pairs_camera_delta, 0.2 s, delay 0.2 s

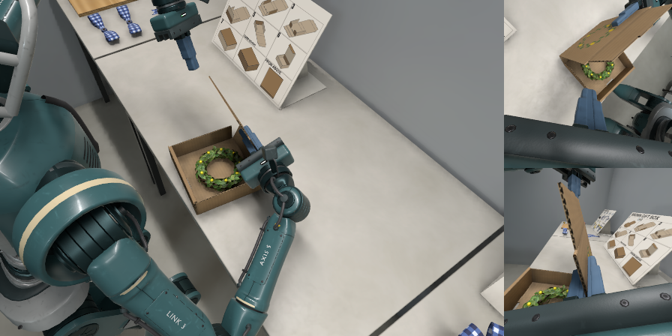R -13 -79 805, -44 -72 54, 84 -55 -5, 2. L -138 -240 820, 27 81 52, -46 58 -67, 0. Base. Camera 1616, 1 -60 -80

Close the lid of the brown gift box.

R: position x=+0 y=+1 z=+2 rotation rx=-0.3 ry=-0.1 rz=+0.1 grip=-2 | L: position x=+35 y=-5 z=-21 rotation rx=-3.0 ry=+11.7 rz=+6.2 | base forward=+0 left=+0 turn_left=+0.0
